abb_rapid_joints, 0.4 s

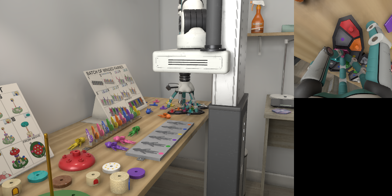R joints 66 46 137 4 -3 34, 185 -276 33, 0 0 -100, -23 -97 0, 8, tips 0 -12 145, 89 -29 145, 7 9 145, -8 10 146, -89 -29 145. Torso joints 765. Base. Camera -257 1154 407, 42 -88 -21, -91 -42 -2
MoveAbsJ [65.6,45.8,136.7,3.6,-2.6,33.9], vmax, fine, tool0;
g_MoveTo 7.7;
Set_thumb [0.0,-11.7,145.1];
Set_index [89.5,-28.8,144.6];
Set_middle [6.8,9.3,145.3];
Set_ring [-7.6,9.7,145.5];
Set_little [-89.3,-28.6,145.4];
Set_torso [765.0];
Set_base [0.0,0.0,0.0];

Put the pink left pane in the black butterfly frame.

MoveAbsJ [65.3,46.9,135.9,3.3,-2.9,32.9], vmax, fine, tool0;
g_MoveTo 0.0;
Set_thumb [0.0,-10.3,144.1];
Set_index [90.0,-28.9,144.4];
Set_middle [5.9,8.3,144.3];
Set_ring [-6.6,8.7,144.5];
Set_little [-89.7,-29.2,145.0];
